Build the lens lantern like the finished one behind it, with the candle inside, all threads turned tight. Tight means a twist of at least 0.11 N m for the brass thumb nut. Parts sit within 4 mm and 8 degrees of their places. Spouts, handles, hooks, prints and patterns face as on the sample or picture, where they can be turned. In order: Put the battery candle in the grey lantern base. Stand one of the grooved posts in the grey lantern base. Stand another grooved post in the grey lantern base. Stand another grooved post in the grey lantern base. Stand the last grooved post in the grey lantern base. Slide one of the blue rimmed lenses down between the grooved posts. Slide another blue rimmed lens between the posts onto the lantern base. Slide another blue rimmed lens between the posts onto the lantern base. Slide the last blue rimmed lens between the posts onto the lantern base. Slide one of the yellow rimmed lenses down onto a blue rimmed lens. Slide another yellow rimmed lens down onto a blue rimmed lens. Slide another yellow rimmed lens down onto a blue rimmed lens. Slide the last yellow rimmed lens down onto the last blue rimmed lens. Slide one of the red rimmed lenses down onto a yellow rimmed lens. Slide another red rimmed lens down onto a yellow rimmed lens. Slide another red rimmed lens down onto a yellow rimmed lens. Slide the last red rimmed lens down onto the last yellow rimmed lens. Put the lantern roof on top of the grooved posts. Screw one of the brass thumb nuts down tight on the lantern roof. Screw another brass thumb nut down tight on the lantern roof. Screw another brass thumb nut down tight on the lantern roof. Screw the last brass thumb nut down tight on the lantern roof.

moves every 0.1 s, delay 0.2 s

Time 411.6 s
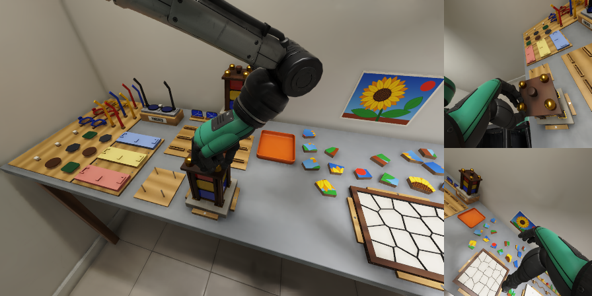C543 R602514296500600500513500599096t515488623i521606624m504606625r487607622l472604602e628526220 L495571308499600500600501509014t515469624i524438625m507441625r490457556l478459551e450490284 E509533

L500504500500513500500t502490498i499506499e500497497
L500501500500527500500e495493494
L500501500500544500500
L499501501500556500500
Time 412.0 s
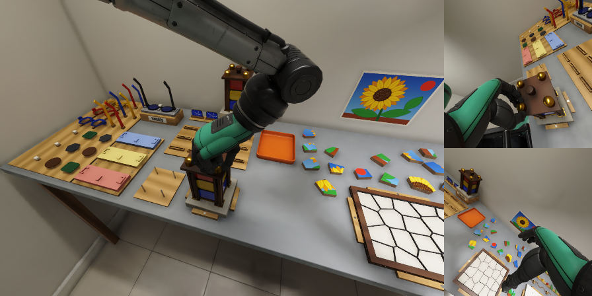C543 R602514296500600500513500599096t515488623i521606624m504606625r487607622l472604602e628526220 L495572308499600500599501484014t516469624i524439625m506441625r490457556l478459551e449489283 E509533

L499501501500562500500e463492491
L499500501500563500500
L500501501500563500500
L500501501500563500500e433523498
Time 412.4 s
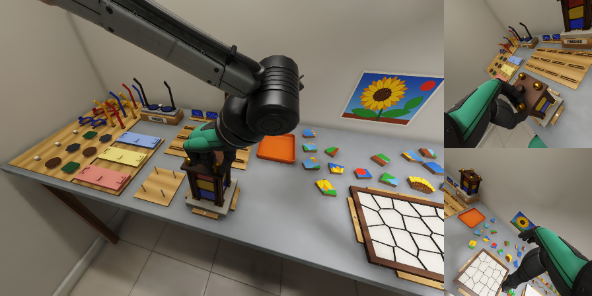C543 R602514296500600500513500599096t515488623i521606624m504606625r487607622l472604602e628526220 L495572309499600500562501422014t516469624i524439625m507441625r490457556l478459551e435487280 E509533

L500501501500563500500
L500501502499563499500t498490496i498508497m500501499e432536488
L501501502499559499500t498489497i498511497
L501501501500554499500m500502500
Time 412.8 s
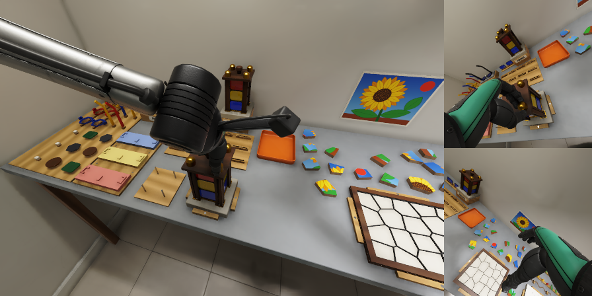C543 R602514296500600500513500599096t515488623i521606624m504606625r487607622l472604602e629526220 L495573309499600500480500402013t517468624i524438626m506443625r490457556l478459551e409497277 E509533

L500501500500550500500
L500500500500547500500
L501501501499545500500e487536506
L501501501499546500500e492546514
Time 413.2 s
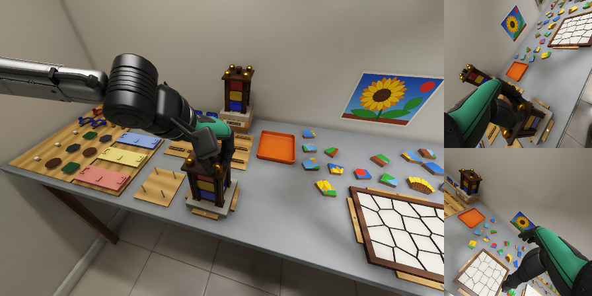C543 R602514296500600500513500599096t515488623i521606624m504606625r487607622l472604602e628526220 L495573310499600500416499446013t514468624i524438626m506442625r490457556l478459551e395509272 E509533

Re500500499 L500501500499548500500e501548519
L500501500499552500500
L501501500499557500500
L501501499499561500500
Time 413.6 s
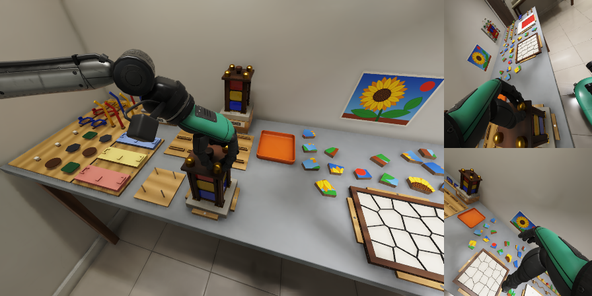C543 R602514296500600500513500599096t515488623i521606624m504606625r487607622l472604602e628526220 L495572310499600500401499512013t515468624i524438626m506442626r490457556l478459551e395525279 E509533

L501501499499563500500
L501501499499564500500
L500501499499564501500e553502527
L500501499500564501500e555492522
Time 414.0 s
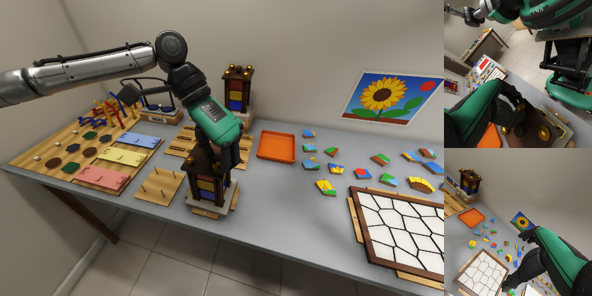C543 R602514296500600500513500599096t515488623i521606624m504606625r487607622l472604602e628526220 L496572309501600500437501577013t515468624i524438626m506442626r490457556l478459551e410531292 E509533

L500501498500564502500
L500501498500563502500e547485510
L500501499501563501500e544466503
L499500499501560501500e537455496
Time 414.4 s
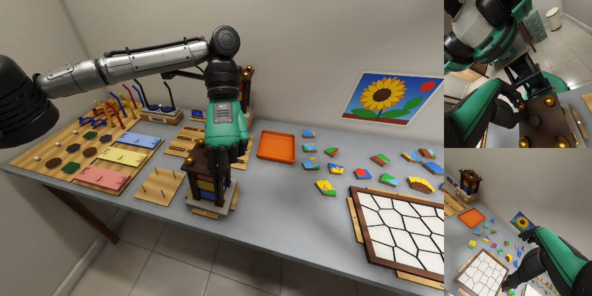C543 R602514296500600500513500599096t515488623i521606624m504606625r487607622l472604602e628526220 L496572309501600499519501598013t514468624i524438626m506442625r490457556l478459551e430528299 E509533

L498500499501551502500e528461492
Re500501501 L498500500500537502500e517474494
L498500500500520501500
hold
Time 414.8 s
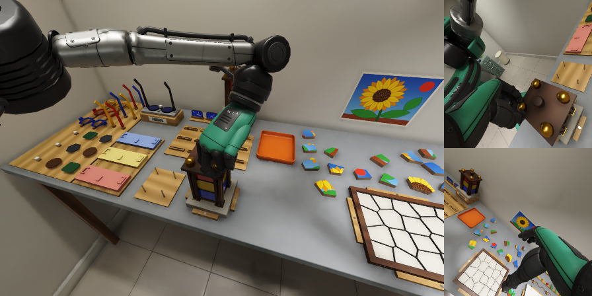C543 R602514296500600500513500599096t515488623i521606624m504606625r487607622l472604602e628526220 L496573309500600499578501563013t514468624i524438626m506442625r490457556l478459551e441514297 E509533

L499500501
Lt503488497
hold
hold
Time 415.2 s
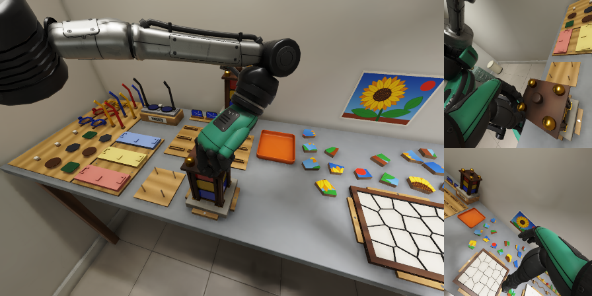C543 R602514296500600500513500599096t515488623i521606624m504606625r487607622l472604602e628526220 L496572308500600499582501558013t514469624i524439626m506443625r490457556l478459551e441513297 E509533

L499497501t503489497i499508497
L499493502500497500500t501495499i499504499m500501500
L500490502501486500500t500501500i500499500m500499500
L500489502501472501500e494496498
L500492501500456501500t500502500i500499500m500499499e485497497
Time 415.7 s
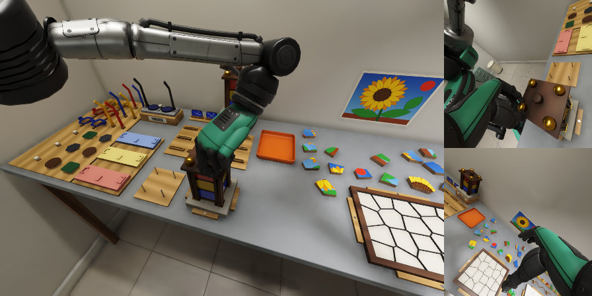C543 R602514296500600500513500599096t515488623i521606624m504606625r487607622l472604602e628526220 L496571308500600499580501560015t514469625i524438626m506442626r490457556l478459551e441512297 E509533

L500496501500444500500t500503500i500497500m500498500e475500497
L499499501500438500500t500505500i500494500m500492500r500501502l500501501e464500494
L499499501500437500500t501503500i500496500m500493500r500503504l500501503
L499500500500437499500t501501500r500502506l501502506
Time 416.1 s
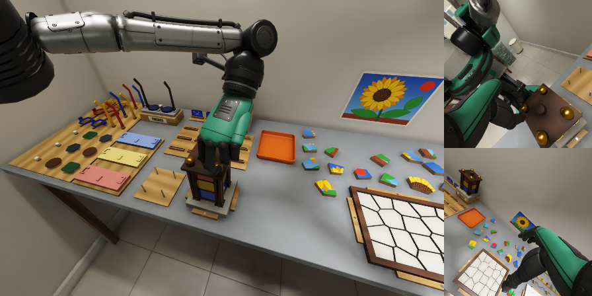C543 R602514296500600500513500599096t515488623i521606624m504606625r487607622l472604602e628526220 L496569309499600500529501596019t514472625i524436626m506439626r490457556l478459551e432512295 E509533

L500498500500436499500r500501504e444512484
L499498499500436499500
L499499499499437499500r500500502l500500502
L499499499500437499500r500500502e455493467
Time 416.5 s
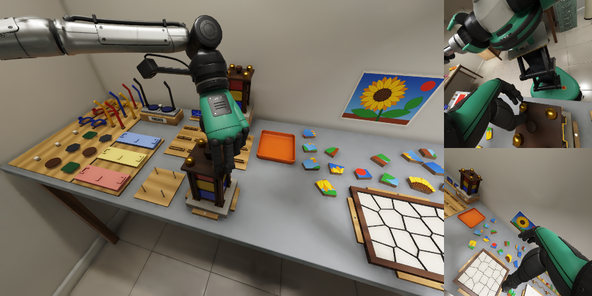C543 R602514296500600500513500599096t515488623i521606624m504606625r487607622l472604602e628526220 L496569309499600500436499577026t515474625i524433626m506433626r490460562l479461557e412515289 E509533

L499499499500437499500r500500502l500500502
L500498499501443499500r500500502e475479467
L501498498500449499500r500500502l500500502
L501499499500454499500e498466474
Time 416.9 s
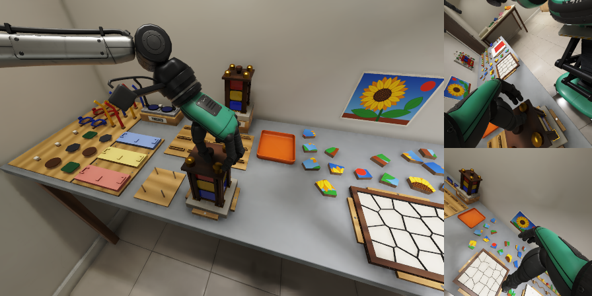C543 R602514296500600500513500599096t515488623i521606624m504606625r487607622l472604602e628526220 L495569309499600499400499502026t515474625i524433626m506433626r490460565l479461559e398510276 E509533

L500499499500457499500e505467479
L499499499500460500500e507475487
L500499498500460500500e508488498
L501501499500457500500e511498510
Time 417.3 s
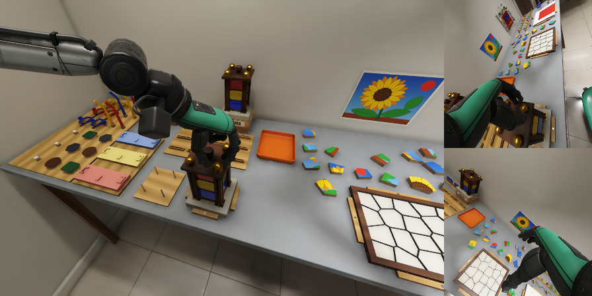C543 R602514296500600500513500599096t515488623i521606624m504606625r487607622l472604602e628526220 L495569309499600499414499450026t515474625i524433626m506433626r490460566l478461560e398498267 E509533

L501501500501453500500e517504520
L501499501501448500500e530496524
L501499500500443500500
L501499500500439500500e562472517
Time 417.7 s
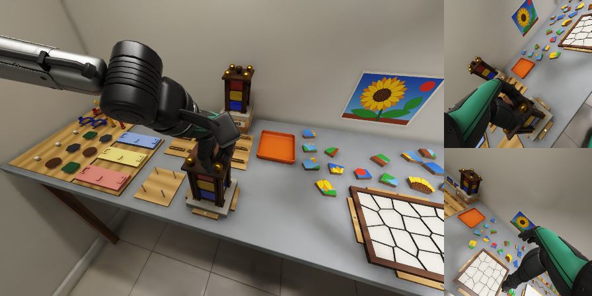C543 R602514296500600500513500599096t515488623i521606624m504606625r487607622l472604602e628526220 L495569309500600500459500409026t515474625i524433626m506433626r490460566l478461560e405498274 E509533

L501500499500437501500
L501499499500436501500e566483511
L501500499499436501500
L500500499499436500500e551499508
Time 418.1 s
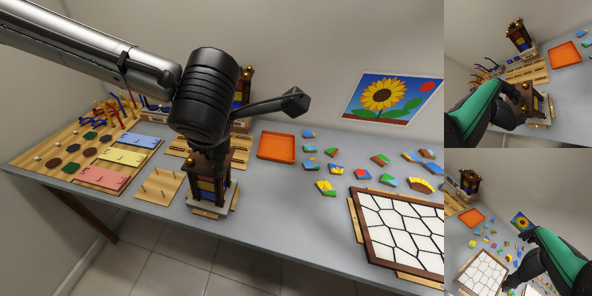C543 R602514296500600500513500599096t515488623i521606624m504606625r487607622l472604602e628526220 L495569309500600501540501408026t515474625i524433626m506433626r490460566l478461560e429489280 E509533

L500501499499436500500
L500501499499443500500
L500504499499454500500e522508506
L500506500499469500500e515503501
